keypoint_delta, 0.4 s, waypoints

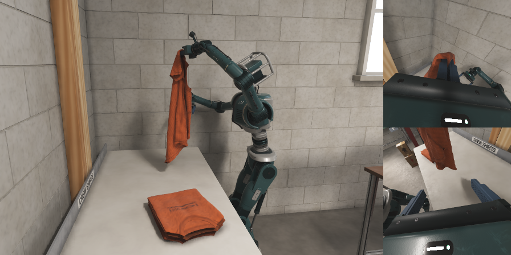R -48 365 2051, -15 47 -87, -99 0 16, 110. L -60 -55 1710, -65 17 74, 75 0 66, 3. Base. Camera 1527, 0 23 97, 100 0 0

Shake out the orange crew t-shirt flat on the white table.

R501499499499501501499501501 L502500500496498497502498503 B483559382
